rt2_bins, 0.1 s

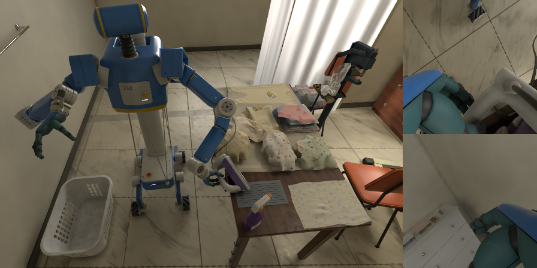R 548 -229 1213, 80 47 -37, 47 -88 -10, 96, tips 15 -12 123, 21 106 124, 4 106 125. L 479 410 776, -12 92 -38, -9 37 92, 22, tips 17 -31 123, 22 -67 125, 5 -69 125. Base. Camera 1131 221 1837, -68 9 -73, 12 99 0

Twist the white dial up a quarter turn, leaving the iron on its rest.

0 128 128 128 128 128 128 0 128 128 128 128 128 128 128 128 128 128 128 128 128 128 128 236 128 128 128 128 128 128 128 128 127 128 128 128
